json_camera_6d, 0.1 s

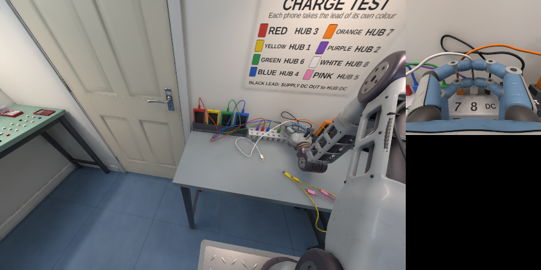R 502 -50 754, 16 -68 72, 99 12 -10, 0, tips 18 -9 131, 18 5 131, -18 8 131, -18 -8 131. Base. Head 9 42. Camera 1415, 0 -74 -67
{"arm": {"position": [0.502, -0.050, 0.754], "rotation": [0.016, -0.725, -0.689, 0.987, 0.121, -0.104], "gripper": 0.000, "thumb": [0.018, -0.009, 0.131], "index": [0.018, 0.005, 0.131], "middle": [-0.018, 0.008, 0.131], "ring": [-0.018, -0.008, 0.131]}, "base": [0.000, 0.000, 0.000], "head": [0.151, 0.740]}

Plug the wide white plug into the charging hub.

{"arm": {"position": [0.501, -0.039, 0.764], "rotation": [0.022, -0.726, -0.687, 0.987, 0.126, -0.102], "gripper": 0.000, "thumb": [0.018, -0.002, 0.127], "index": [0.018, -0.004, 0.126], "middle": [-0.018, -0.001, 0.126], "ring": [-0.018, 0.001, 0.126]}, "base": [0.000, 0.000, 0.000], "head": [0.150, 0.740]}
